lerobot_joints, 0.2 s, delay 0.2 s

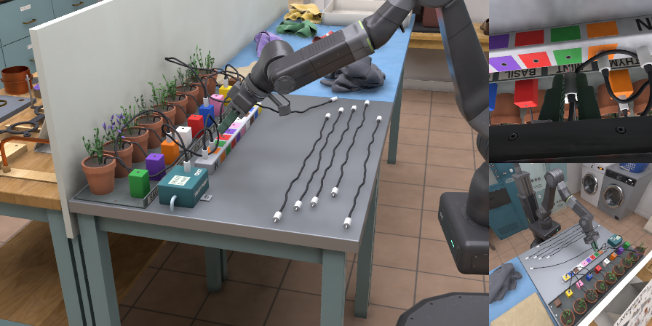R joints -2 36 80 -19 28 29, 724 -69 78, 61 -12 -78, 22 97 2, 12. Torso joints 281. Base. Camera 535 1300 640, 9 -90 -43, -100 -9 -3
{"j1.pos": -2.3, "j2.pos": 36.2, "j3.pos": 79.6, "j4.pos": -18.5, "j5.pos": 27.7, "j6.pos": 29.3, "grip.pos": 11, "t1.pos": 280.8, "forward.pos": 0.0, "left.pos": 0.0, "turn_left.pos": 0.0}

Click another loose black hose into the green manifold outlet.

{"j1.pos": -2.1, "j2.pos": 37.9, "j3.pos": 80.2, "j4.pos": -22.3, "j5.pos": 24.4, "j6.pos": 31.4, "grip.pos": 0, "t1.pos": 280.8, "forward.pos": 0.0, "left.pos": 0.0, "turn_left.pos": 0.0}
